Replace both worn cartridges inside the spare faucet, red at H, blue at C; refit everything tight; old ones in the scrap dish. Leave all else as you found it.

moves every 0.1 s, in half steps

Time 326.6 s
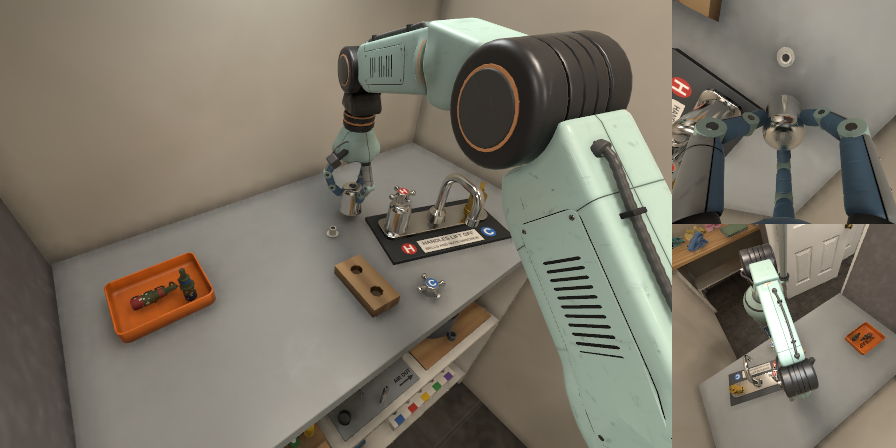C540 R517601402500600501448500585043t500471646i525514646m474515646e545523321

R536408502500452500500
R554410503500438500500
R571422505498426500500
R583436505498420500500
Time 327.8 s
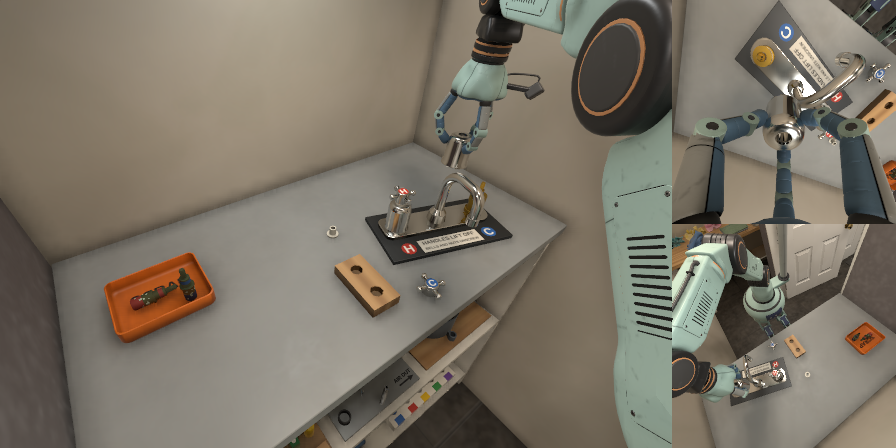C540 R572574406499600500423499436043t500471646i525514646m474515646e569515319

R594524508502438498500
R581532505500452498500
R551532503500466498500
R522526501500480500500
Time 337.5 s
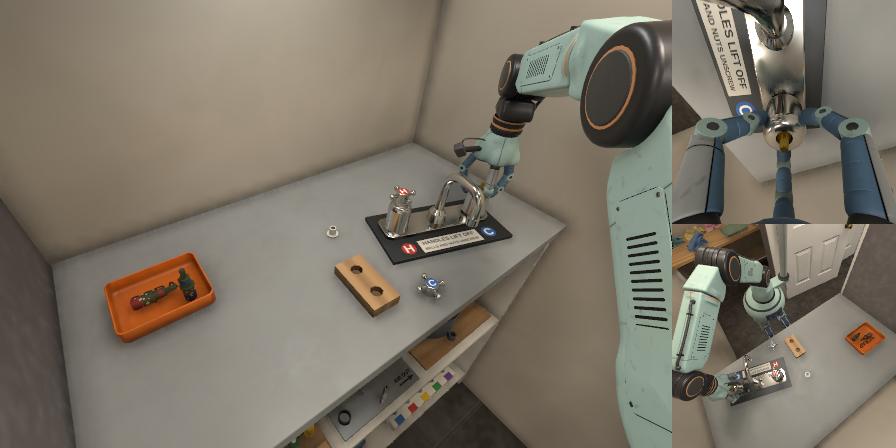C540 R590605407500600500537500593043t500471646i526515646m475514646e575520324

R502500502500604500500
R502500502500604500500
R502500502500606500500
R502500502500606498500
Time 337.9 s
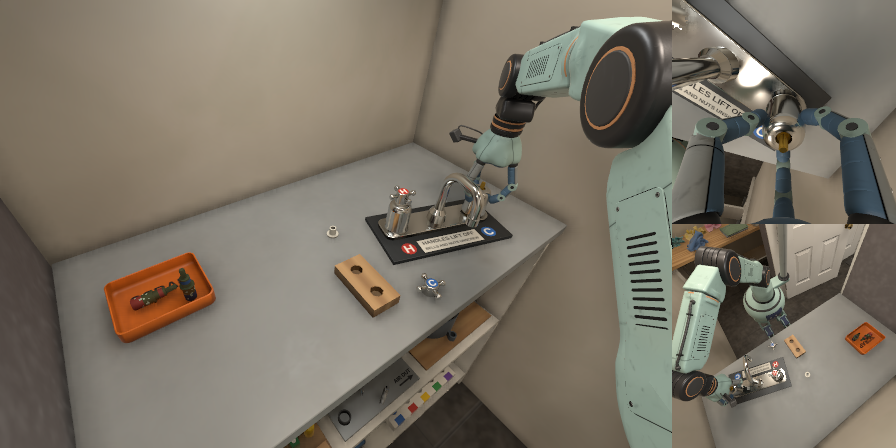C540 R590605407500600500592500539043t500470646i526515646m475513646e575520324

R502500502500604498500
R502500502500604500500
R502500500500604500500
R502500500500602500500
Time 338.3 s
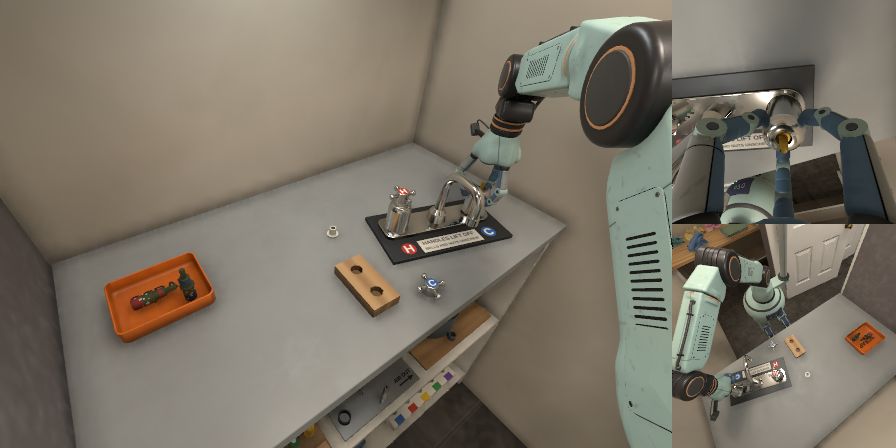C540 R589605407500600500593500464043t500471646i526515646m474514646e575520324

R502500500500604500500
R502500500500606500500
R502500502500604500500
R502500500500600500500
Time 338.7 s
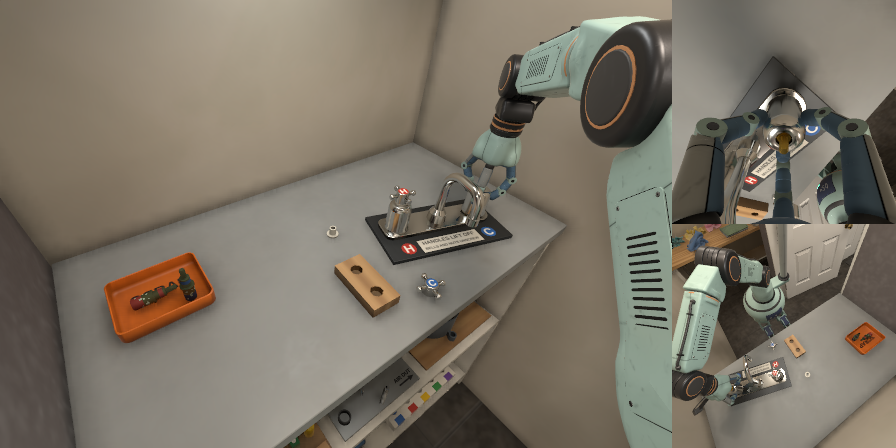C540 R589605407500600500541500409043t500471646i525515646m474514646e575520324

R502500500498584500500
R502500500498562500500t500512496i486491494m515492494
R502500500500530500500t500504499i495497499m505497499
R502500500500498500500t500499500i501500500m499500500
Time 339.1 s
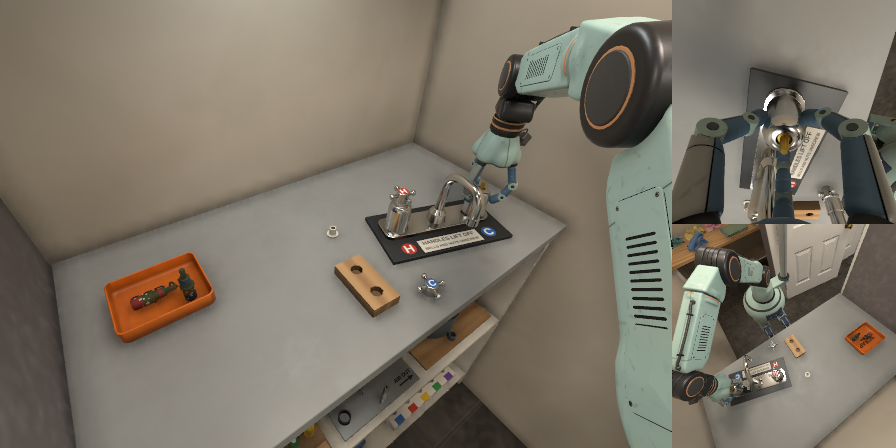C540 R590605407500600500506500400044t500470646i526516646m473514646e575520324

R502500500500450500500t500497500i503501500m498501500
R502500500500410500500t500496500i503502500m498502500
R500500500500394500500
R500500500500392500500
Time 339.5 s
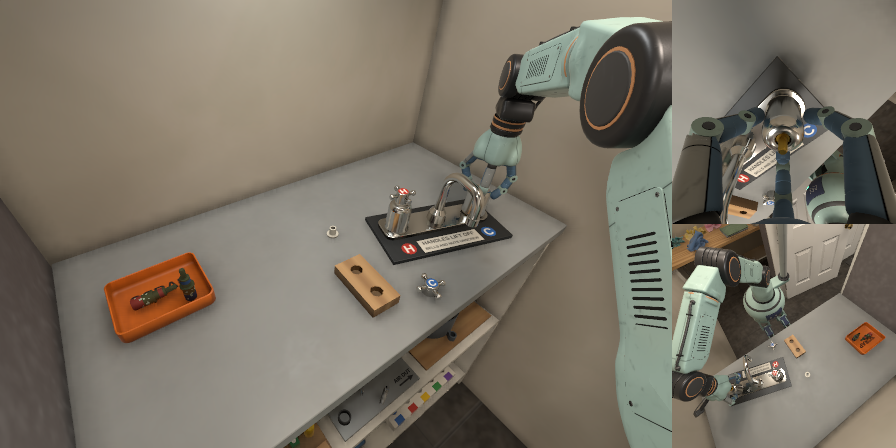C540 R590605407500600500565500424051t500466646i528518646m470516646e575520324

R500500500500390500500i501500500
R500500500500390500500i501500500
R500500500500392500500t500499500i502500500m499501500
R500500500500392500500
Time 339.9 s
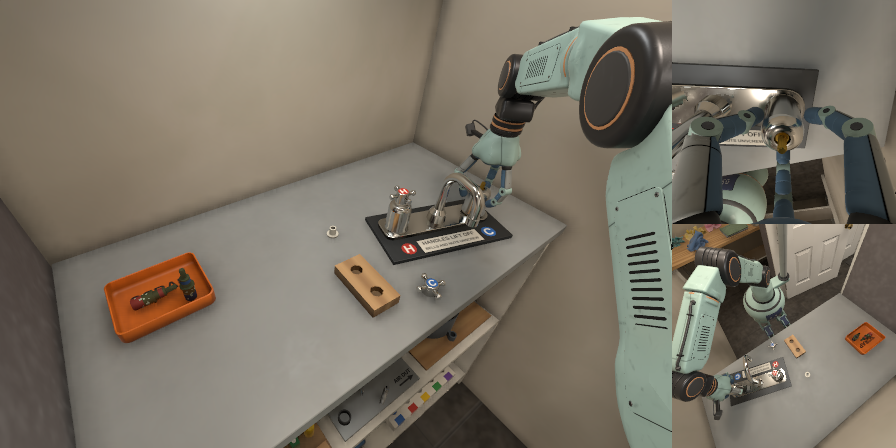C540 R590605407500600500600500496053t500466646i530518646m470516646e575520324

R500500500500392500500t500499500m499502500
R500500500500392500500
R500500500500390500500
R500500500500390500500
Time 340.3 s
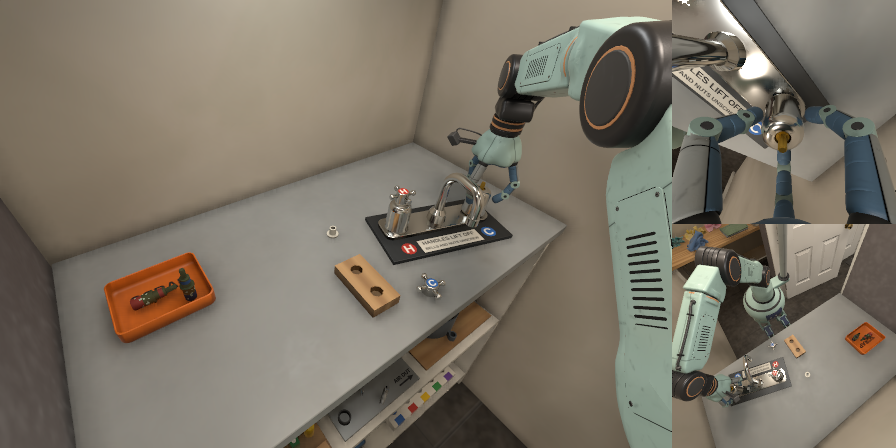C540 R590605407501600500571500571055t500465646i531518647m469518647e575520324

R500500500500392500500
R500500500500392500500
R500500500500390500500
R500500500500390500500
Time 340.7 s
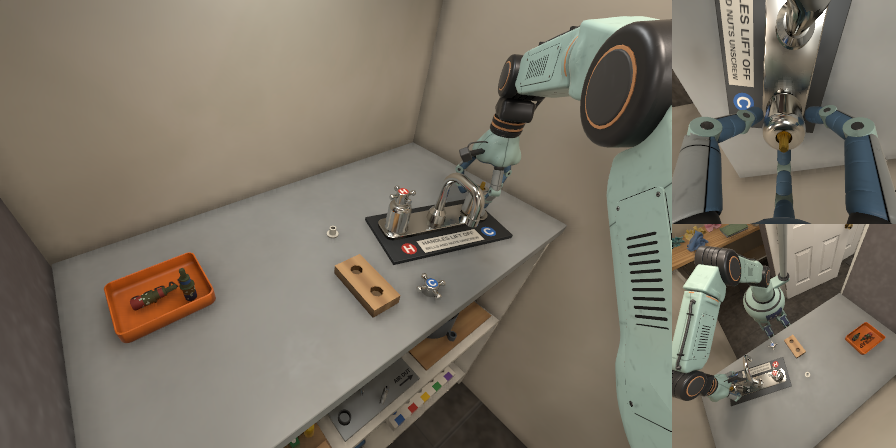C540 R590605407500600500496500600055t500465646i531518647m469518647e575520324

R500500500500390500500
R500500500500392500500
R500500500500392500500
R500500500500390500500
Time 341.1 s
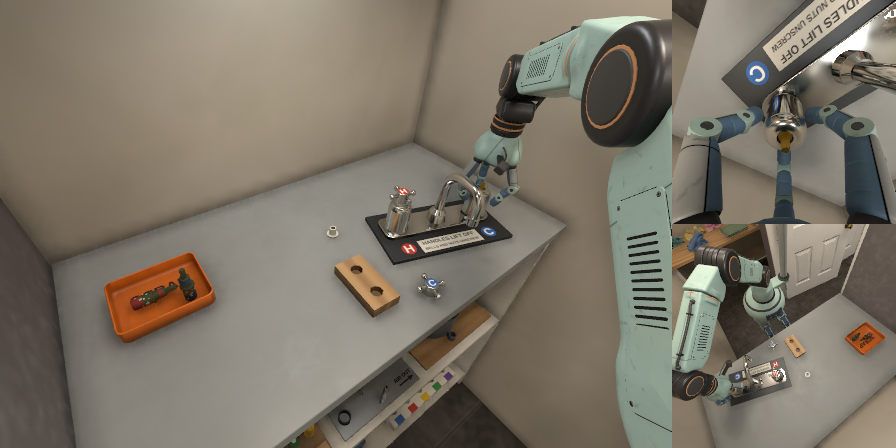C540 R590605407500600500425500566055t500465646i531518647m469518647e575520324

R500500500500390500500
R500500500500394500500t500504500i496497500m504497500
R500500500500420500500
R500500500500450500500t500504500i496498500m504498500
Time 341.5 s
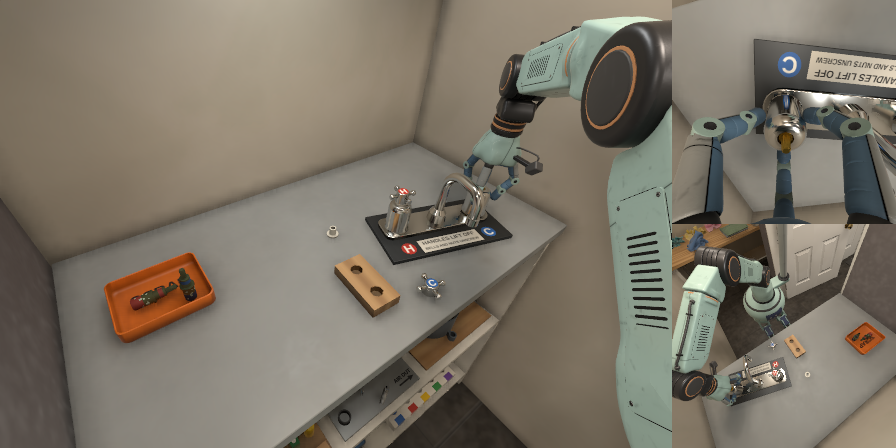C540 R590605407500600500400500504048t500468646i528516647m472516647e575520324

R500500500500474500500t500504500i500501500m504498500
Rt500504500i501500500m504498500
Rt500499500i499499500m501500500
Rt500505498i490493497m508496497
R500500500500504500500t500511496i482489493m516491493
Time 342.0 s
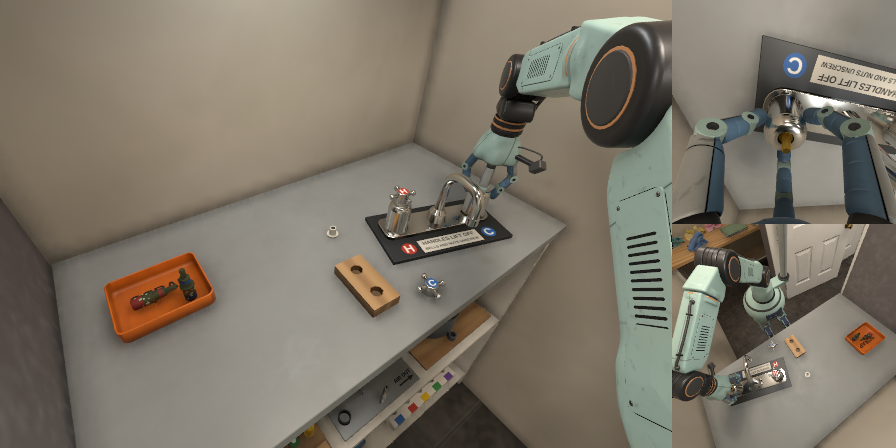C540 R590605407500600500400500497046t500470646i528517647m474515647e575520324

R500500500500522500500t500516494i478487490m521488490
R500500500500546500500
R500500500500572500500
R500500500500594500500
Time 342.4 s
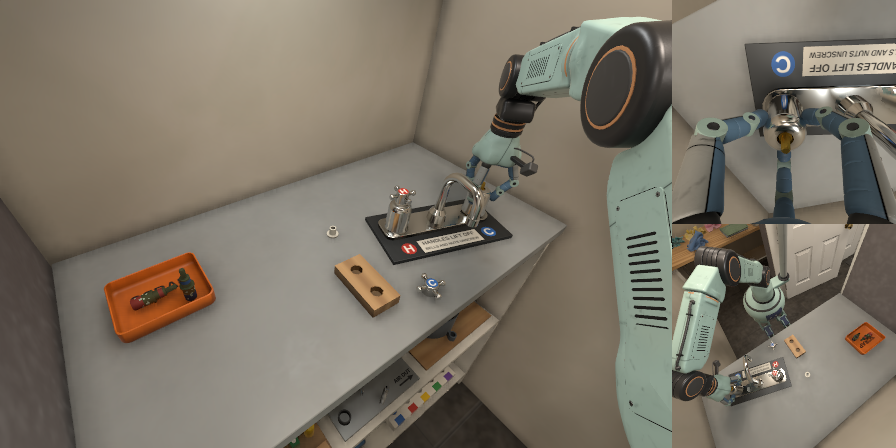C540 R590606407500600500405500530043t500471646i527516646m475514646e575520324

R500500500500602500500
R500500500500604500500
R500500500500604500500
R500500500500604500500
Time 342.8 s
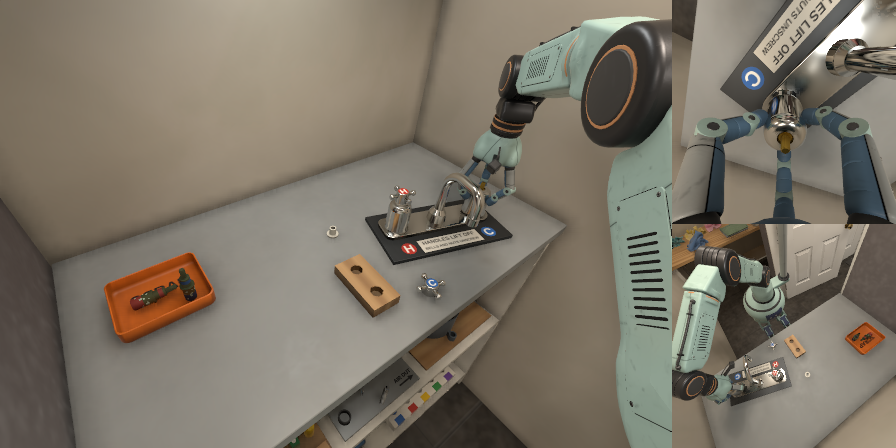C540 R590606407500600500452500588043t500471646i527515646m475514646e575520324

R500500502500606500500
R500500502500604500500
R500500502500604500500
R500500502500604500500
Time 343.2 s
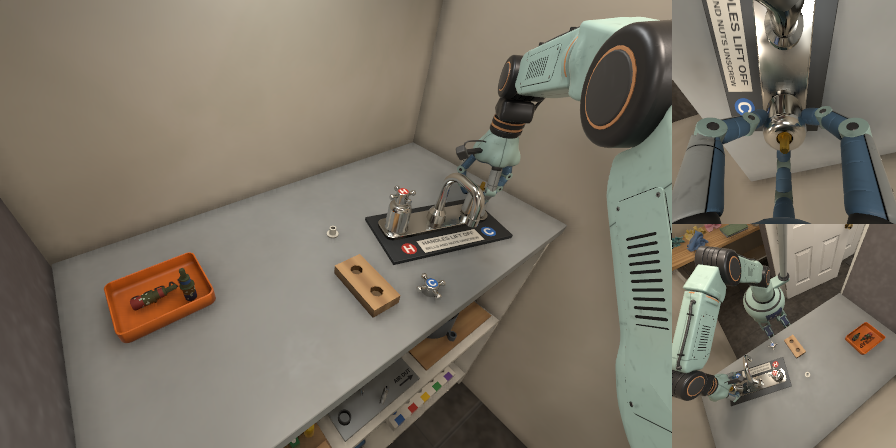C540 R590606407500600500528500596043t500471646i527515646m475514646e575520324

R502500502500604500500
R502500502500604500500t500516494i479490491
R502500502500604500500
R502500502500604500500
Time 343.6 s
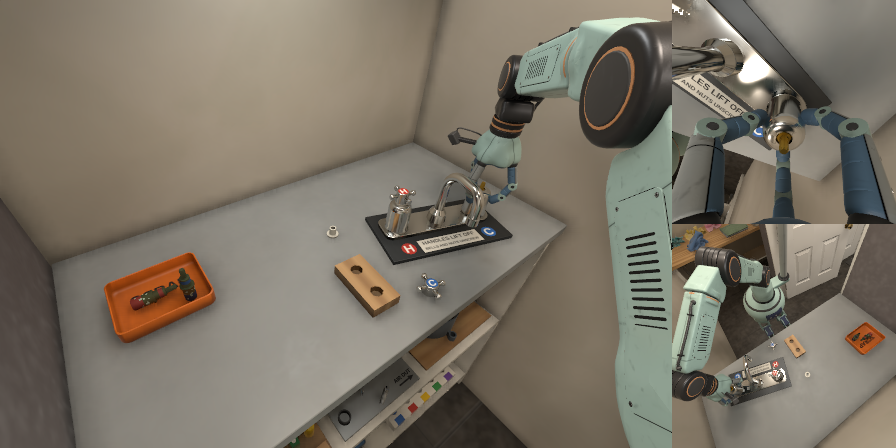C540 R590606407500600499587500548043t500471646i526515646m475513646e575520324

R502500502500606500500
R502500502500606498500
R502500502500604498500
R502500500500602500500
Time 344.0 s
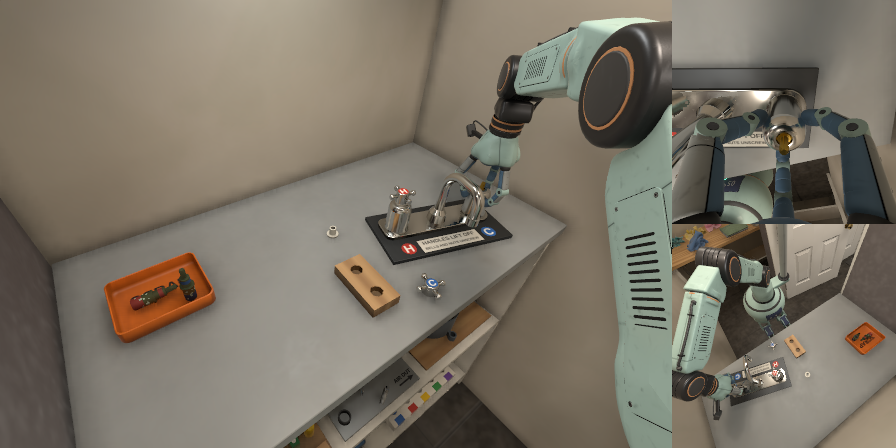C540 R589606407500600499596500472043t500471646i525516646m474513646e575520324

R504500501500604500500
R504500501500604500500
R504500501500604500500i481489492
R502500500500600500500
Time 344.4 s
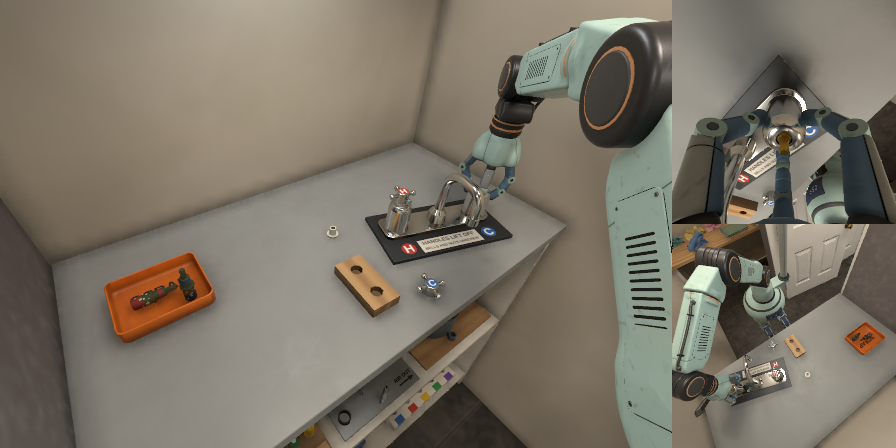C540 R589606407500600500549500413043t500471646i525516646m474513646e575520324

R502500500500584500500
R504500501500560500500t500512496i486491494m516493494
R504500501500530500500t500504499i495497499m505497499
R502500500500498500500t500499500i501501500m499500500
